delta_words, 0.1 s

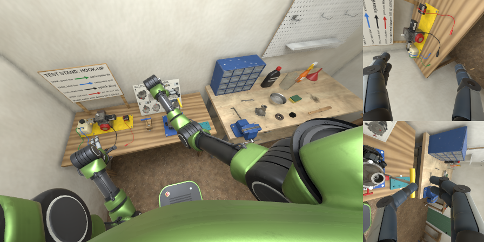R -38 637 589, 68 58 44, 50 -81 31, 25, tips 0 -22 146, 12 21 147, -12 21 147. L -457 686 234, -46 65 61, 39 76 -51, 126, tips 0 75 145, 12 -74 147, -12 -74 147. Base. Head -12 58. Camera 1833, 0 85 53, 100 0 0

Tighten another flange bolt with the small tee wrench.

R right 5 up 1 near 12 ccw 28 tipright 1 open 1t500500500i500501500m500500500 L right 0 B500500500
